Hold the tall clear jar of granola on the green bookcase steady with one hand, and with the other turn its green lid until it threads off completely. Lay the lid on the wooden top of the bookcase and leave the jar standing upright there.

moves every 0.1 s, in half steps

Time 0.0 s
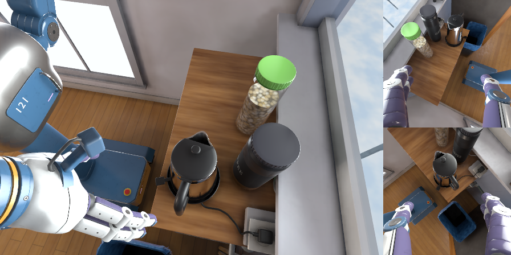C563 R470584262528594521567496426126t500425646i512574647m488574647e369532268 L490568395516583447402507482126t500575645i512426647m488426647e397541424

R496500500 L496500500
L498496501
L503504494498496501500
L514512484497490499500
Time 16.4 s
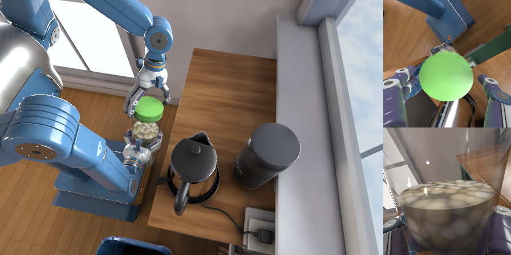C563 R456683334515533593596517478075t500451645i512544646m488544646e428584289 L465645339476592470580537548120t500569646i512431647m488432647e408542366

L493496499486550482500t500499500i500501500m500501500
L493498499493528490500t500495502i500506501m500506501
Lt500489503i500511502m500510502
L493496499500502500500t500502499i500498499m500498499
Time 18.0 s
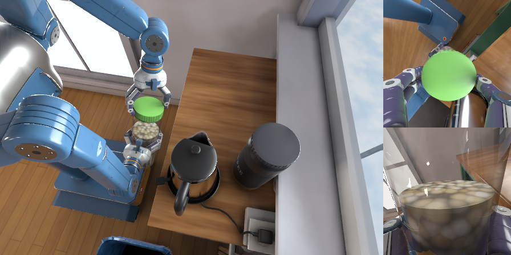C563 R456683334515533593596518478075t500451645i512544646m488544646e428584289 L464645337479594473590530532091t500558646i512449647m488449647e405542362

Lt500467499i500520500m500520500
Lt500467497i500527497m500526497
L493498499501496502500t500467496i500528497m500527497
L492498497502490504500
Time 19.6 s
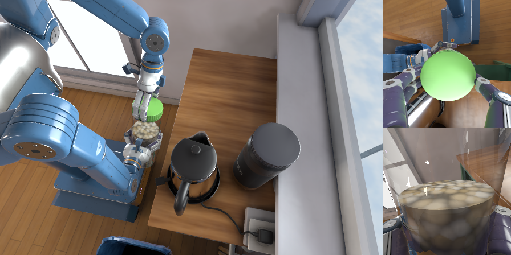C563 R456683334515533593596517479075t500452645i512544646m488544646e428583289 L464644338478594473528532590090t500556646i512449647m488450647e405542362

L493496499522404529500
L493496499524402528500
L493496499524402528500
L493496499522402529500
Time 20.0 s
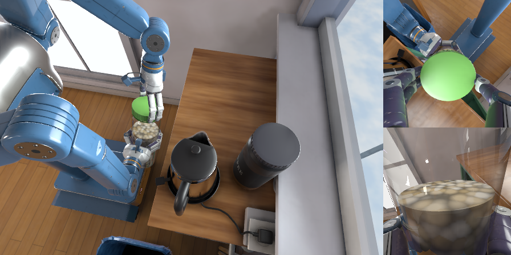C563 R456683334515533593596517479075t500452645i512544646m488544646e428583289 L464644338478594473446511583089t500556646i512449646m488450647e406542362

L493496499521402527500
L493496499524402528500
L493496499524400528500
L493496499524400528500
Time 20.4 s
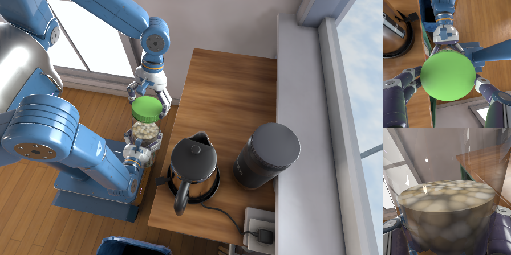C563 R456683334515533593596517478075t500452645i512544646m488544646e428583289 L464644338478594473404485524089t500556646i512449646m488450647e406542362

L491496500522400529500
L493496499522402529500
L493496499524400528500
L493496499523404526500
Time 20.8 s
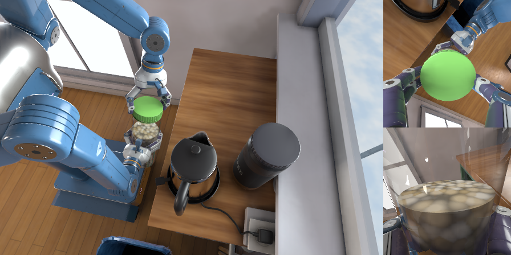C563 R456683334515533593596517478075t500452645i512544646m488544646e428583289 L464644338478594474419467451089t500556646i512449646m488450647e406542362

L493496499521402527500
L493496499522400529500
L493496499522402529500
L493498499524400528500
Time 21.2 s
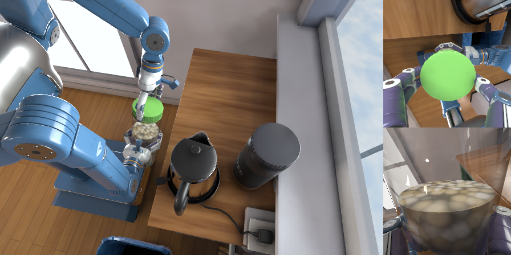C563 R456683334515533593596518478075t500452645i512544646m488544646e428583289 L464644338478594473482469407089t500556646i512449646m488450647e406542363

L493498499524400528500
L492496497522402529500
L492496497522402529500
L495498498524402528500
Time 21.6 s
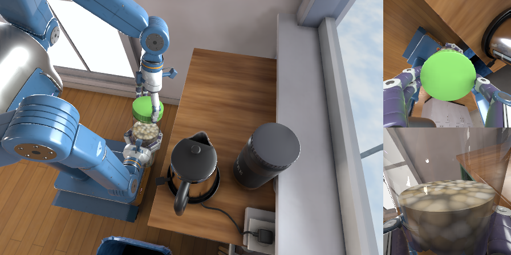C563 R456683334515533593596518478075t500452645i512544646m488544646e428583289 L464644338478594473555489417089t500556646i512449646m488450647e405542363

L495498498524402528500
L493498499522402529500
L493498499519416524500
L494498501515436519500
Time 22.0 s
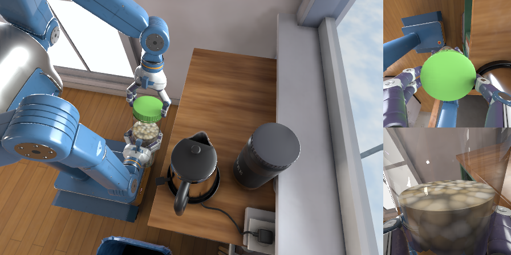C563 R456683334515533593596518478075t500452645i512544646m488544646e428583289 L464644338478594473594513469089t500556646i512449646m488450647e405542363

L494492501508464511500
L496488500504488503500
L496486502
L495486503500500500500
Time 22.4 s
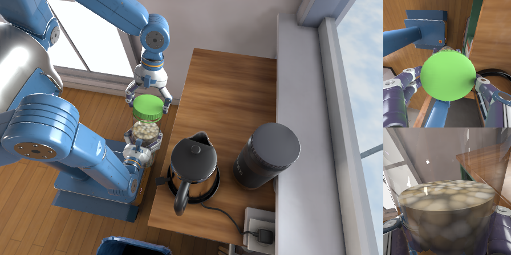C563 R456683334515533593596518478075t500452645i512544646m488544646e428583289 L465642338478594473597517480089t500556646i512449646m488450647e405541363

hold
hold
hold
hold
L496490500495516496500
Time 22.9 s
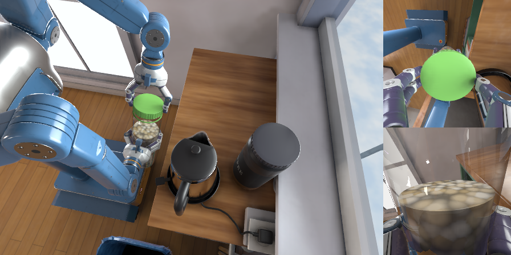C563 R456683334515533593596518478075t500452645i512544646m488544646e428583289 L465642338478594473597517480089t500556646i512449646m488450647e405541364

L496484502494528492500
L498480505496522493500
L499476507498512496500
L510472515498520492500
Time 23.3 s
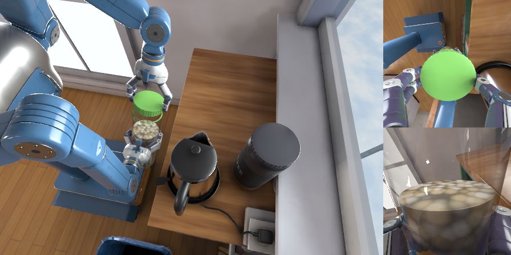C563 R456683334515533593596518478075t500452645i512544646m488544646e428583289 L466638339478594474593512465089t500556646i512449646m488450647e404540366

L523472526498538488500
L544480540498552483500
L564494552499558480500
R496494502499500498500 L572512559499558480500
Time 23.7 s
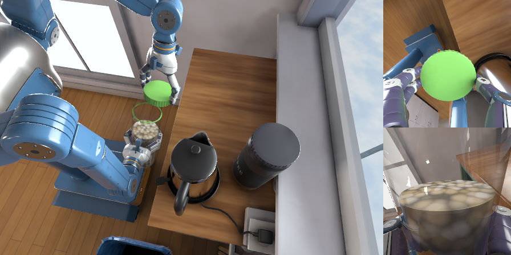C563 R456683334515533593596518478075t500452645i512544646m488544646e428583289 L476635347481596479576501435089t500556646i512449646m488450647e411541374

R496494502501500497500 L573526561501558481500
R494494501503500496500 L569538559503560480500
R494494501504500495500 L566546556503560480500
R494494501508498494500 L558554551503562480500
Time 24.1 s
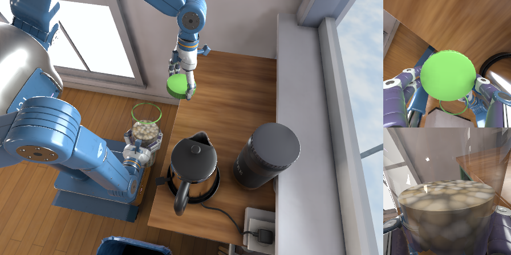C563 R457682334516530594596515478075t500452645i512544646m488544646e428584288 L493642360485598487541494409089t500556646i512449646m488450647e424548382

R494492501510498493500 L556564550505568479500
R494492501509500491500 L554568546506570481500
R494494501509500491500 L553572545507570483500
R495492503511500490500 L548576540506568486500
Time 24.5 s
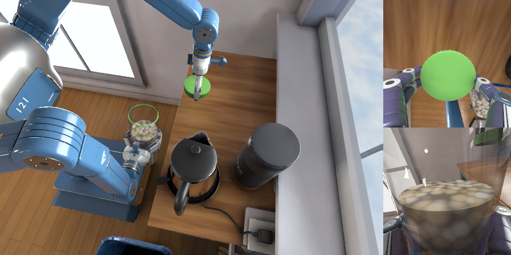C563 R456682334518521596597511480075t500452645i512544646m488544646e430589285 L506657370493600495489494401089t500556646i512449646m488450647e435558385

R495492503511500492500 L538576534505564488500
R495494503510500493500 L523570522505552488500
R494494501509500491500 L508560511504540491500
R494492501511500490500 L498540505502522495500
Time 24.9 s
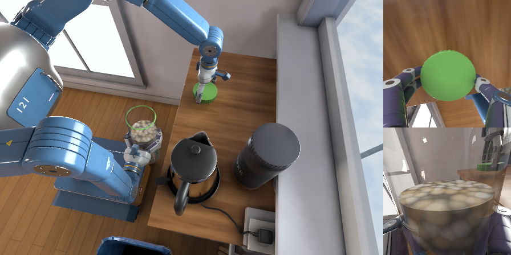C563 R457681334519513597598507480075t500452645i512544646m488544646e431593283 L513671375498600499454499411089t500556646i512449646m488450647e442568386

R494492501509500491500 L495524503
R496492502507500492500 L494516501
R495494503506498495500 L494512501
L494508501
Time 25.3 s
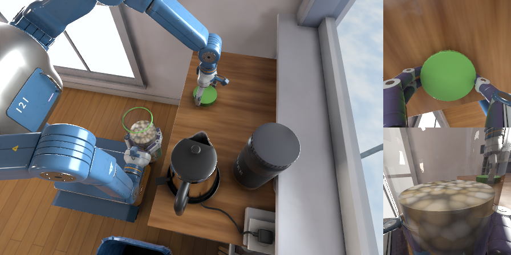C563 R457681334519504598598501480075t500452645i512544646m488544646e432597282 L514677375499600500448500414089t500556646i512449646m488450647e443571386

R496494500501500497500 L494504501
L494504501
hold
hold
L494498501
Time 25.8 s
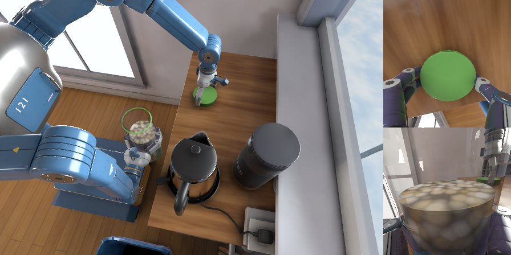C563 R457680334519502598598500481075t500452645i512544646m488544646e432598281 L514678375500600499448499414089t500556646i512449646m488450647e443571386

hold
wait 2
L494496501
hold
hold
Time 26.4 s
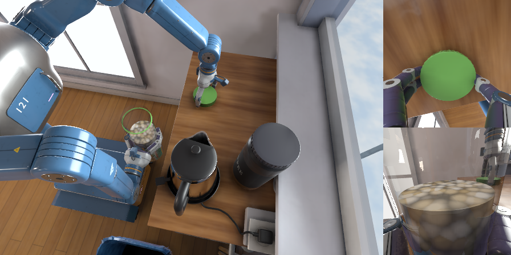C563 R457681334519502598598500481075t500452645i512544646m488544646e432598281 L514678375499600500449499414089t500556646i512449646m488450647e443571385

hold
Lt500477500i500519499m500518499
Lt500493500i500506500m500505500
Lt500501500i500499500m500499500
Lt500503500i500497500m500497500
Lt500505500i500495500m500494500
Lt500506500i500491500m500490500
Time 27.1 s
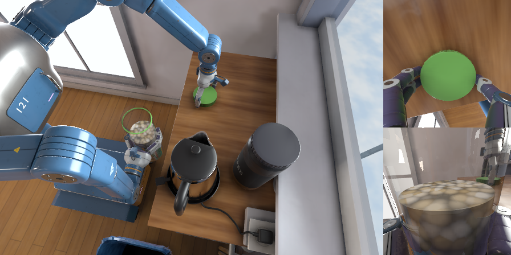C563 R457681334519502598598500481075t500452645i512544646m488544646e432598281 L514678375500600500449500414096t500560645i512446646m488447647e443571385

Lt500503500m500492500
Lt500501500i500496500m500496500
Lt500498500
hold
Lt500505500i500494500m500494500
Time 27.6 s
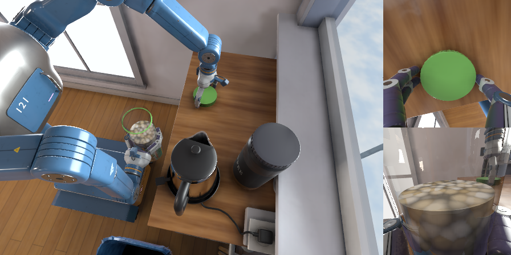C563 R457681334519502598598500481075t500452645i512544646m488544646e432598281 L514678375500600500449500414105t500562645i512440647m488440647e443571385

L493490504t500511501i500487500m500486500
L492480502499502498500i500487500
L492458502496508497500
L486438498492516497500t500504499
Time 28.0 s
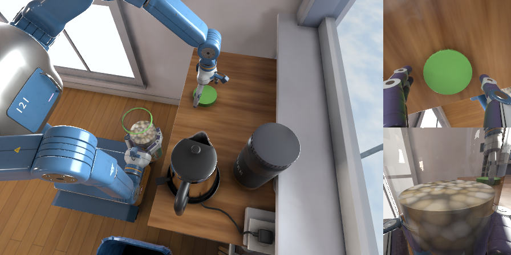C563 R457681334519502598598500481075t500452645i512544646m488544646e432598281 L513672375501600498445499417126t500573646i512426646m488426647e442568386

L468422490483530498500
L450416483475544495500
L434418478471548493500t500501500
L425424474471548493500
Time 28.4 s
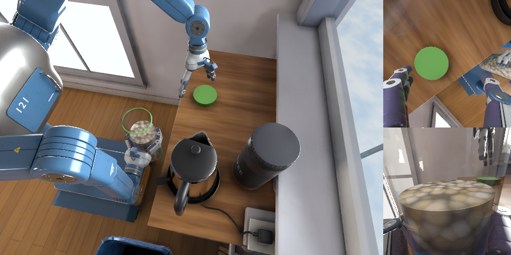C563 R457681334519502598598500481075t500452645i512544646m488544646e432598281 L505658371502598482424490435126t500575645i512426646m488426647e431554393

L421430469469548493500
L420434468469548492500
L417440467468548490500
L414444466466548491500
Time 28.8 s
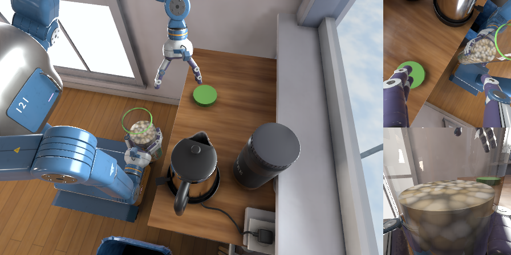C563 R457681334519502598598500481075t500452645i512544646m488544646e432598281 L486642362497591458404485474126t500575645i512426646m488426647e418544402

L412450461466548491500
L414458457468544490500
L413472451468544487500
L420486447468542487500
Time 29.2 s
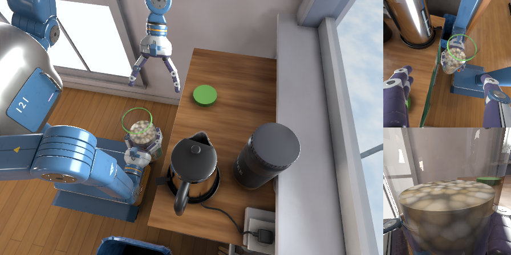C563 R457681334519502598598500481075t500452645i512544646m488544646e432598281 L468635352488580441401493511126t500575645i512426646m488426647e408539407

L437504449474536489500
L459520456479526491500
L477522469486516496500
L488516481
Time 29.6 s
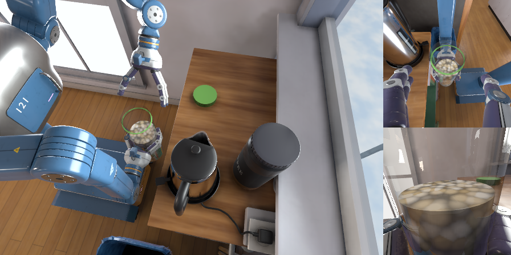C563 R457681334519502598598500481075t500452645i512544646m488544646e432598281 L461639343481573434404500528126t500575645i512426646m488426647e409539401

L493508495
hold
hold
hold
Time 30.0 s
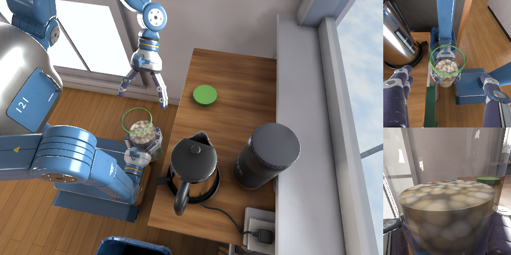C563 R457681334519502598598500481075t500452645i512544646m488544646e432598281 L460639343481572434404500528126t500575645i512426646m488426647e410539399

hold
hold
hold
hold
L495504496t500493500i500505500m500508500
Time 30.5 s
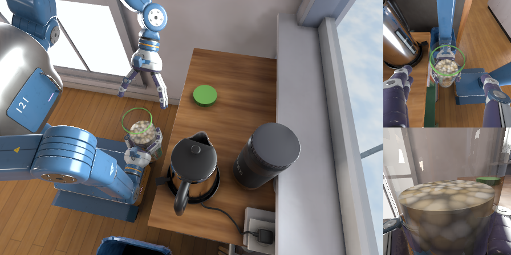C563 R457681334519502598598500481075t500452645i512544646m488544646e432598281 L460640342481572434404500528126t500575646i512426647m488426647e411539399

L493514486499498498500t500490500m500510500
L489530470t500495500i500505500m500504500
L487542457t500497500i500504500m500503500
L486548451t500499500i500505500m500502500
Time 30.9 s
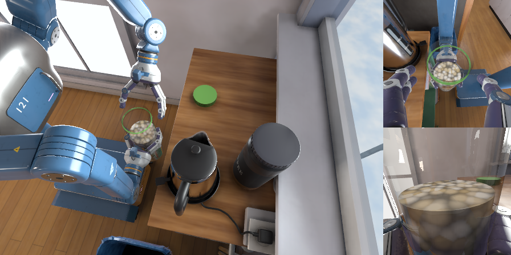C563 R457681334519502598598500481075t500452645i512544646m488544646e432598281 L459647335481573434404500527117t500567646i512433647m488433647e414541389

L484546452t500498500
L484532465497500499500t500498501i500502501
L487520480t500488502i500509502m500509502
L491508491t500498500i500503500m500502500
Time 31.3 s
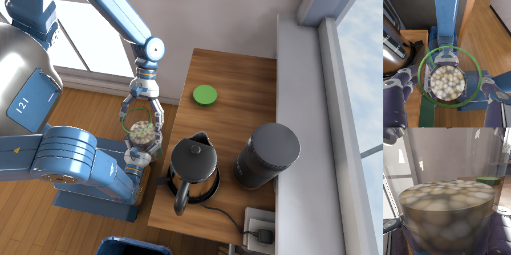C563 R457681334519502598598500481075t500452645i512544646m488544646e432598281 L457654329481572433404500527105t500561647i512439648m488439648e417544375

Lt500491501i500508501m500507501
Lt500506498i500496498m500496498
Lt500499499i500502499m500502499
Lt500505499i500508499m500508499
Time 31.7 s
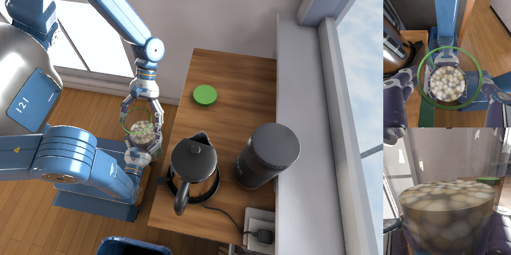C563 R457681334519502598598500481075t500452645i512544646m488544646e432598281 L457654329482572433404500527104t500562646i512441647m488441647e417544374

Li500510499m500511499
Li500511500m500511500
Li500512500m500512500
Lt500498499i500501500m500501500
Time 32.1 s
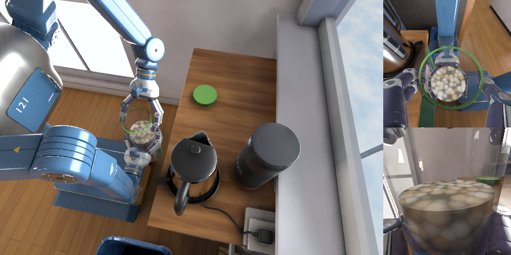C563 R457681334519502598598500481075t500452645i512543646m488544646e432598281 L457654329482572433404500527097t500565646i512450647m488451647e417544374

L493498499t500489501i500505500m500505500
Lt500477501i500512500m500512500
Lt500468500i500524498m500523498
Lt500468500i500527498m500526498
Lt500466498i500531496m500530496
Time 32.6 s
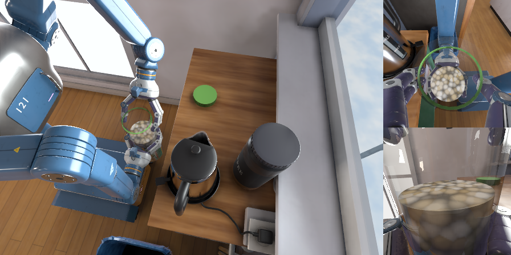C563 R457681334519502598598500481075t500452645i512544646m488544646e432598281 L457654329482572433404500527091t500559646i512450647m488451646e417544374

Lm500531496
Lm500530496
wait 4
L492496497
hold
hold
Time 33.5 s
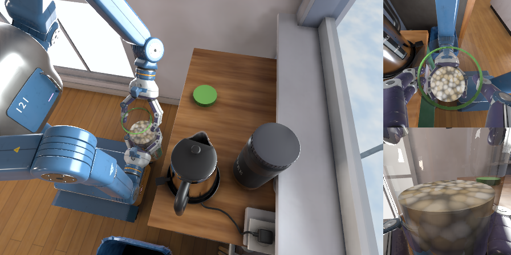C563 R457681334520502598598500480075t500452645i512544646m488544646e432598281 L457654328482572433404501527090t500558645i512450647m488451646e416544374

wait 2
R495496503t500516499i500487499m500487499
Rt500501500i500500501m500500501
Rt500498500i500502500m500502500
Rt500497500i500504500m500504500
Rt500491501i500512500m500512500
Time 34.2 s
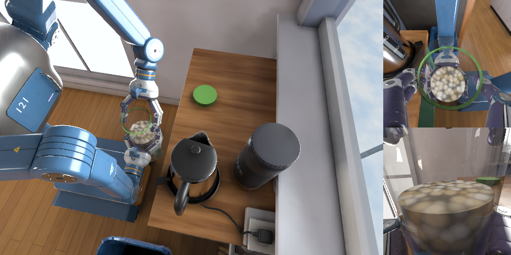C563 R457680334520502598598500480083t500447644i512547646m488547646e432598282 L457654328482572433404501527090t500558645i512450647m488451647e416544373

Rt500485501i500522500m500520500
Rt500483500i500519500
Rt500492500i500509500m500509500
Rt500501500
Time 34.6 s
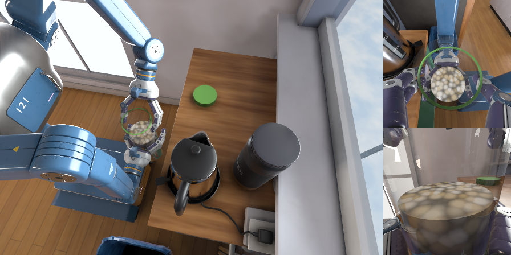C563 R457680334519503598598500481118t500431645i512566646m488565646e432597282 L457655328482572433404500527090t500558645i512450647m488451647e417545373

Ri500498500m500499500
hold
hold
R494496497t500492501i500510500m500510500
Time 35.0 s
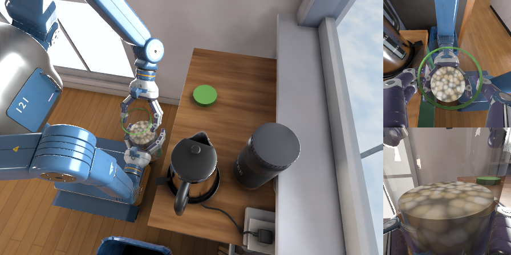C563 R457680334519503598598500481112t500435645i512564647m488564647e432597282 L457655328482572433404500527090t500558645i512450647m488451647e417545373

R492496489i500510500m500510500
R491496473t500491500 L495494503
R488498456 L496494509
R485498445 L499494519
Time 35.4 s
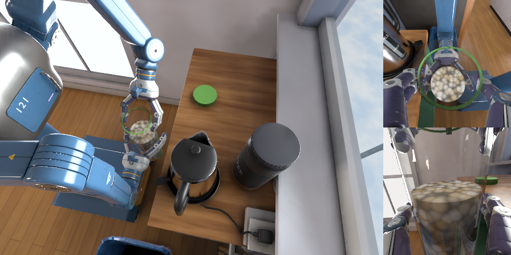C563 R456680328519503598598500481126t500425646i512574646m488574646e432597275 L457655329482572433404500527090t500558645i512450647m488451647e417545375

R483496441 L501492531
R485496449 L498480539500504500500
R490496467 L494458539500508500500
R492496484 L490434537500510500500
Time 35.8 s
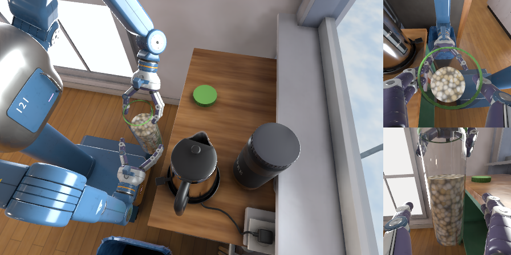C563 R453680318519503598598500481126t500424646i512574646m488574647e430597262 L458651336480572433404500530090t500558645i512450647m488451647e417543388

L486410534502510499500
R495498498 L489400531502508499500
R496498500 L492396524500506500500
L504394520500502500500
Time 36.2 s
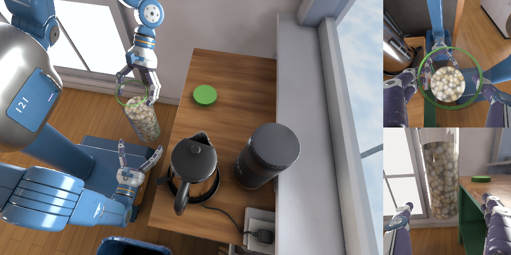C563 R453680317519503598598500481126t500424646i512574646m488574647e429597261 L456633342476572435406501535090t500558645i512450647m488451647e406537398

L516396517500494500500
L533406512500486500500
L551420507500478500500
L569438502500472500500
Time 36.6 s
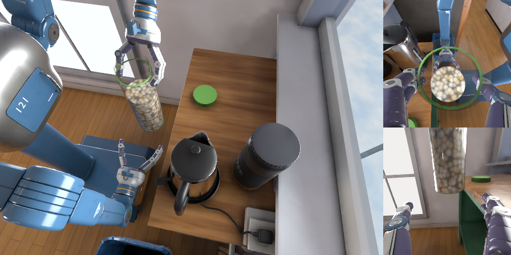C563 R453680317519503598598500481126t500424646i512574646m488574647e430597261 L462616345480572434404500529090t500558645i512450647m488451647e399535402

L582456497500468500500
L590474496497468499500
L590486496497468499500
L588492496499468498500
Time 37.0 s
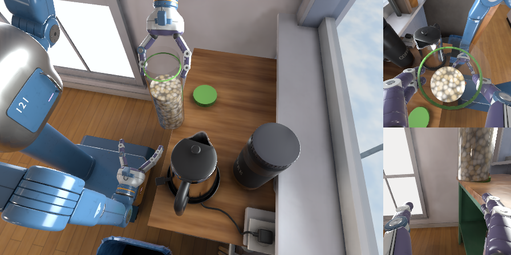C563 R453680317519503598598500481126t500424646i512574646m488574647e430597261 L485609343497572430400499503090t500558645i512450647m488451647e406537400

L587496497501470497500
L587496497499470498500
L589496498499470498500
L590496500499472498500
